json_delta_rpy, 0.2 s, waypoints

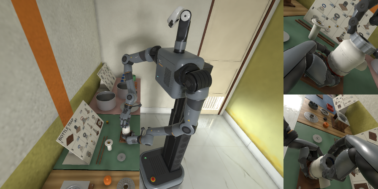R 366 -76 156, 0 1 -100, 71 71 0, 47, tips 16 14 124, 26 77 124, 6 79 125, -13 41 58. L 366 -67 42, 16 -91 -37, -97 -22 12, 35, tips 16 -12 124, 27 -82 125, 6 -45 64, -14 -43 57. Base. Camera 501 663 930, -28 -79 -54, -95 30 4

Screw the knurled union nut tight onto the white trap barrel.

{"right": {"position": {"x": -0.4, "y": 0.6, "z": -2.0}, "rotation": {"roll": -0.4, "pitch": -0.3, "yaw": -26.5}, "grip": 0.33, "thumb": {"thumb_x": 3.3, "thumb_y": 32.6, "thumb_z": -7.9}, "index": {"index_x": -1.0, "index_y": -15.7, "index_z": -3.0}, "middle": {"middle_x": 0.0, "middle_y": -18.0, "middle_z": -5.0}, "ring": {"ring_x": 0.2, "ring_y": -0.2, "ring_z": 0.1}}, "left": {"position": {"x": 0.2, "y": 0.5, "z": -0.3}, "rotation": {"roll": 0.0, "pitch": 0.0, "yaw": 0.1}, "grip": 0.20, "thumb": {"thumb_x": 5.2, "thumb_y": -32.8, "thumb_z": -6.9}, "index": {"index_x": -3.0, "index_y": 30.7, "index_z": -7.6}, "middle": {"middle_x": 0.0, "middle_y": 0.5, "middle_z": 0.6}, "ring": {"ring_x": 0.1, "ring_y": 0.0, "ring_z": -0.1}}, "base": {"forward": 0.0, "left": -0.2, "turn_left": 0.0}}
